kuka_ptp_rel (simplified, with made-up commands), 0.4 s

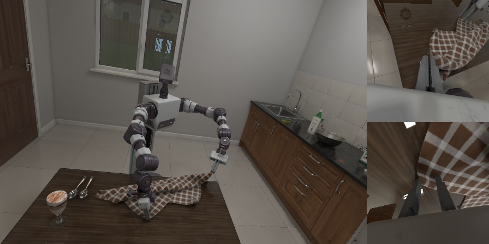R joints 95 50 -116 38 -69 30 -139, 575 -546 3, 18 15 -97, -66 75 0, 33. L joints 95 16 -110 74 -17 19 -91, 659 -109 111, 22 -78 -58, -96 -27 0, 2. Torso joints 581. Camera 1066 -1094 832, -54 75 -38, 76 63 18

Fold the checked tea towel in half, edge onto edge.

R: PTP_REL {A1 -0.23, A2 -0.08, A3 0.06, A4 -0.11, A5 0.16, A6 0.09, A7 0.08}
R: GRIP(20.6)
L: PTP_REL {A1 0.01, A2 0.03, A3 0.01, A4 0.05, A5 0.00, A6 -0.02, A7 0.00}
L: GRIP(0.0)
